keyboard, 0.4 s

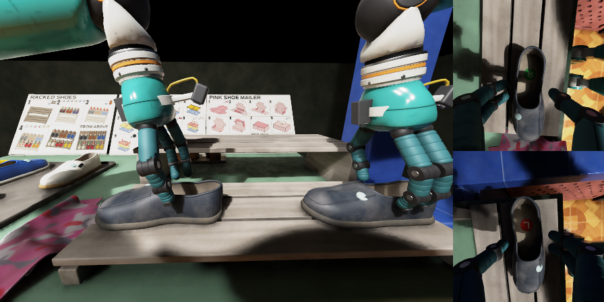R 245 114 229, 20 98 -1, 0 -1 -100, 64, tips 0 -42 145, 12 40 147, -12 40 147. L -81 110 234, 21 98 2, 5 1 -100, 64, tips 0 41 145, 12 -40 147, -12 -40 147. Base. Head 0 15. Camera 204, 0 26 97, 100 0 0

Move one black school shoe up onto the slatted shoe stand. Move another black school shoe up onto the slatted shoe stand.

R> f13 x16 thumb 0 5 0 index 0 -5 0 middle 0 -5 0 L> f14 x16 thumb 0 -5 0 index 0 5 0 middle 0 5 0
